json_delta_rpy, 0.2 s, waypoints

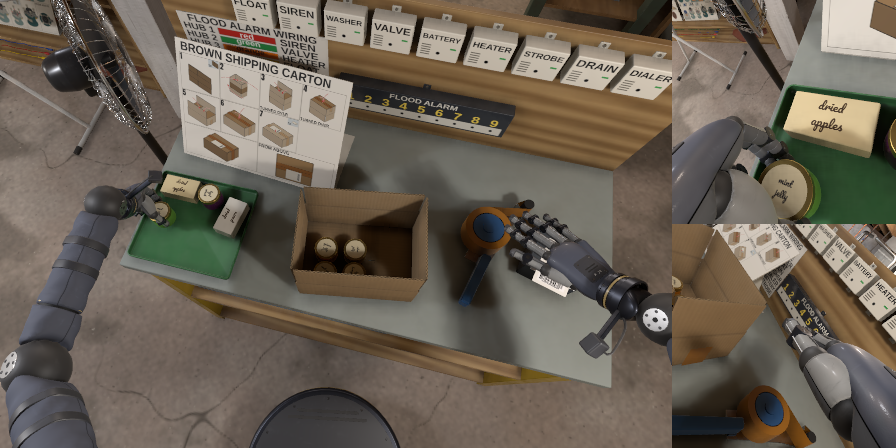R 473 -388 231, 19 13 -97, 80 56 23, 27, tips 55 104 74, 26 141 100, 4 151 106, -17 144 98, -40 123 85. L 636 422 34, -10 -28 -95, -81 -54 24, 49, tips 15 -13 124, 24 -75 125, 6 -77 126, -10 -41 64, -21 -39 58. Base. Camera 242 -37 992, 37 3 -93, 5 -100 -1

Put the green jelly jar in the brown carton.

{"right": {"position": {"x": 0.1, "y": 0.1, "z": 0.0}, "thumb": {"thumb_x": -0.2, "thumb_y": -0.6, "thumb_z": 0.2}, "index": {"index_x": 0.3, "index_y": 3.3, "index_z": -4.4}, "middle": {"middle_x": 0.0, "middle_y": 2.9, "middle_z": -4.2}, "ring": {"ring_x": 0.0, "ring_y": -0.2, "ring_z": 0.1}, "little": {"little_x": 0.4, "little_y": -0.5, "little_z": 0.0}}, "left": {"position": {"x": 0.1, "y": 0.0, "z": 0.9}, "grip": 0.34, "thumb": {"thumb_x": 1.0, "thumb_y": -18.0, "thumb_z": -3.0}, "index": {"index_x": -1.0, "index_y": 11.0, "index_z": -2.0}, "middle": {"middle_x": 0.0, "middle_y": 10.0, "middle_z": -3.0}, "ring": {"ring_x": 0.0, "ring_y": 0.0, "ring_z": -3.0}, "little": {"little_x": 0.6, "little_y": -0.4, "little_z": -1.8}}}
